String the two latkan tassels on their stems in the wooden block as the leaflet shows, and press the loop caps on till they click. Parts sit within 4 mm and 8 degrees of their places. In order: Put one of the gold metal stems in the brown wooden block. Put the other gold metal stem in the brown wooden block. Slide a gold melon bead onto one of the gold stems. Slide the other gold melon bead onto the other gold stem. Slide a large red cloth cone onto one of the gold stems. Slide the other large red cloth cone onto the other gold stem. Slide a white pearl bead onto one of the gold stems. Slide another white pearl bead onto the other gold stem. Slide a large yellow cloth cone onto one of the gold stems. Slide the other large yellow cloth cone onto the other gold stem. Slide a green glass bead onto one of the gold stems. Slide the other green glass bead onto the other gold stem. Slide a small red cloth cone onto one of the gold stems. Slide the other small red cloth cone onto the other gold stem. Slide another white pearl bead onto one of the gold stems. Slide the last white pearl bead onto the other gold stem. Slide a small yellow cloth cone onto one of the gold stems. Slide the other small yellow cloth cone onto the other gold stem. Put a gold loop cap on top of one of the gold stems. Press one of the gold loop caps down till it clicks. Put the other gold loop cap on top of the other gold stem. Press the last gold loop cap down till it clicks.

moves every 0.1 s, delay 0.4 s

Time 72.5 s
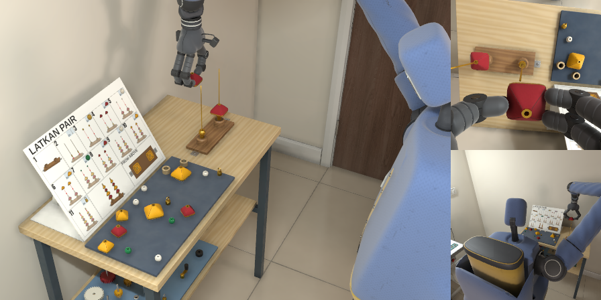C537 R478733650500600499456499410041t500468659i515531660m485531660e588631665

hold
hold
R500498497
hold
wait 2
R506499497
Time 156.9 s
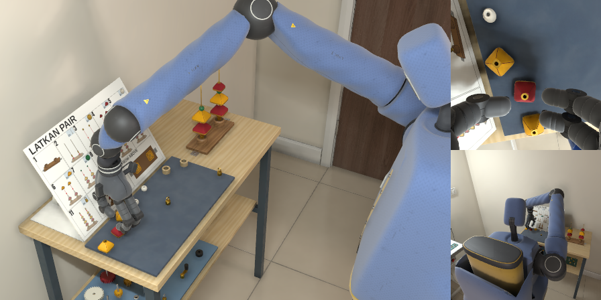C537 R430782544500600500574500433034t500471659i515528660m485528660e522654595

R500504500
R500510500
R500517500
R501520500
R501518499
R501510499e494515504
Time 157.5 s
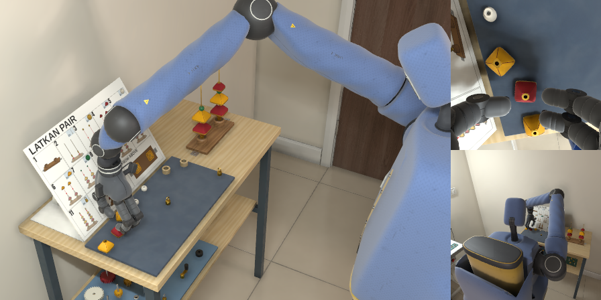C537 R430783544500600500574500433034t500471659i515528660m485528660e522655596

R501504499
hold
hold
Rt500504500i500496500m500496500
Rt500505500i500495500m500495500
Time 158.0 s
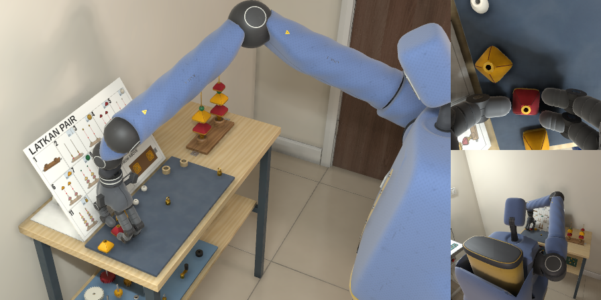C537 R430791544500600500574500433034t500471659i515528660m485528660e519661597

Ri500495500m500495500
Rt500503500i500495500m500495500
Rt500499499i500499499m500499499
Rt500501499i500498499m500498499
Rt500502498
Rt500503498i500498499m500497499
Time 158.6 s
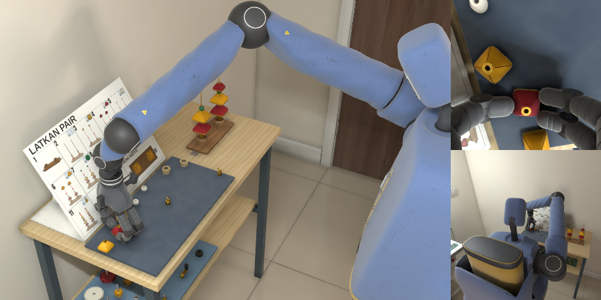C537 R430791544500600500574500433027t500475659i515524660m485524660e519662598

Rt500503499
Rt500504499i500497499
hold
Rm500496499
R501495500
R501489500
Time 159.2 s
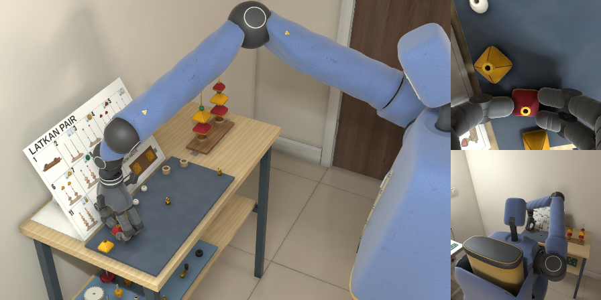C537 R430792544500600500574500433026t500474658i515523660m485523660e519662598

R502481503500501500500
R505475509500503500500
R511473522500508500500
R516472535500513500500
R520474542500515500500e520484538
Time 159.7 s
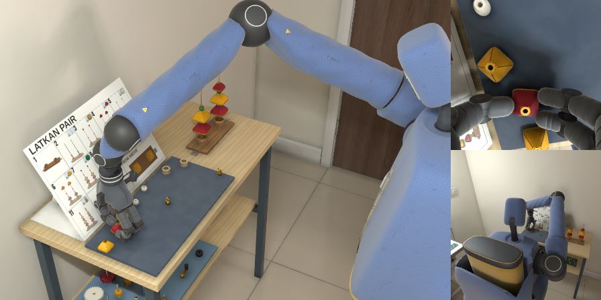C537 R430789544500600500574500433026t500474659i515523660m485523660e520661598

R521474544500516499500
R521474544500516499500
R521475544500515499500
R521475544500515499500e524488535
R521474544500516499500e525488532
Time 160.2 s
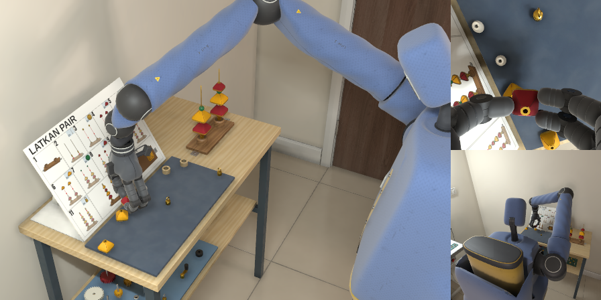C537 R437775560499600500560501420026t500474659i515523660m485523660e528652611

R520475543500516499500e525490530
R521475543500516499500
R521474543501516499500
R520475543501516499500
R520474543500516499500e527491525
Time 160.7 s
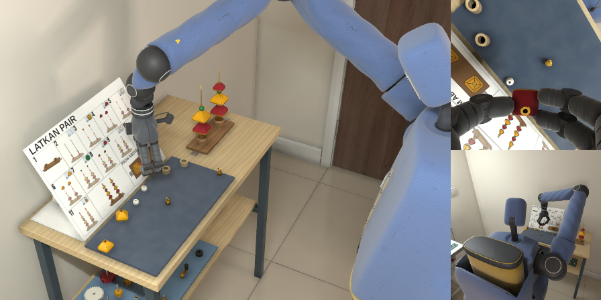C537 R448762584499600500534500406026t500474659i515523660m485523660e542644632

R521475543500515499500e528491523
R521474543501515499500e528492521
R520475543501516499500e526494519
R520476543500516499500e526494519
R521477543500516499500e527493517
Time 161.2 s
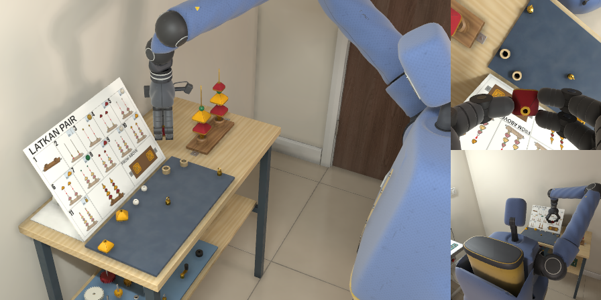C537 R458751605499600499508500400026t500474659i515523660m485523660e559639648

R521479545501516499500e529486510
R521482545501516499500e528487508
R520489541501514499500e523496512
R517495535501512500500e518503515
R512499525501509500500e511504511
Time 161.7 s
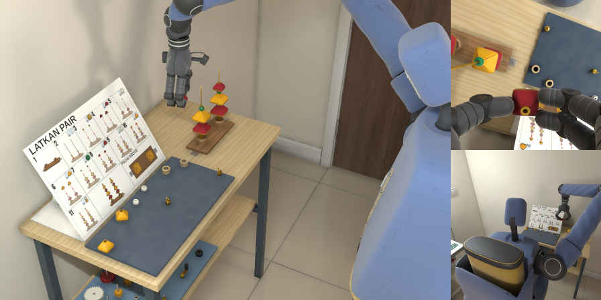C537 R470737631499600499476499403026t500474659i515523660m485523660e576634660

R507499514500505500500
R504500505500502499500
R502499501501501499500
hold
hold
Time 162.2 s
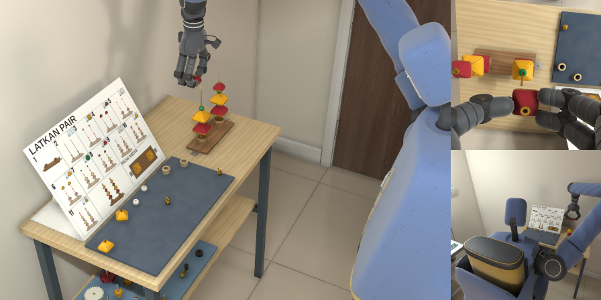C537 R479733649499600500456499410026t500474659i515523660m485523660e589631666

R504499496
R508500493
R510501493
R509503494
R505504496
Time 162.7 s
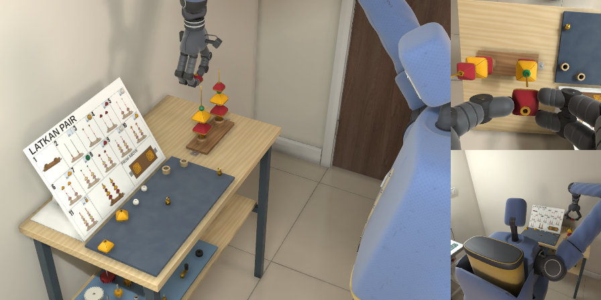C537 R480734651500600500454500411026t500474659i515523660m485523660e589632666

R501505497
R500506498
R500510498
R501518499
R501527499e495514509
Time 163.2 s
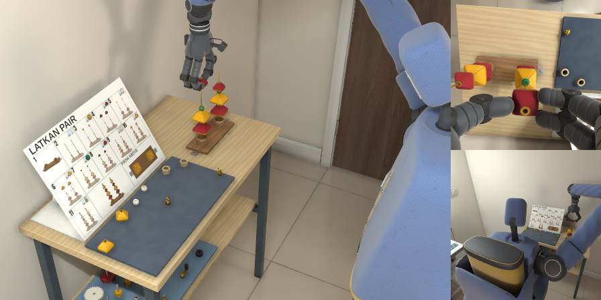C537 R484736649500600500454500411026t500474659i515523660m485523660e592632668

R500530499e495515509
R500529498e494516509
R501520499e496513508
R501512499t500503499i500498500e498509506
R501504498t500501500i500499500m500499500
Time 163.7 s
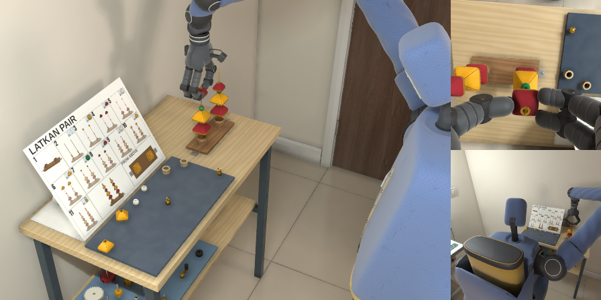C537 R483746649500600500454500411026t500474659i515523660m485523660e590636671

Rt500499500i500501500m500501500
Rt500498500i500503500m500503500
Rt500496500i500504500m500504500
R500499499i500504500m500505500
hold
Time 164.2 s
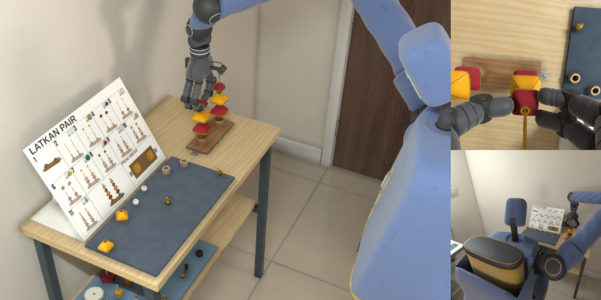C537 R483754649500600500454500411026t500474659i515523660m485523661e588641673

hold
hold
hold
hold
hold
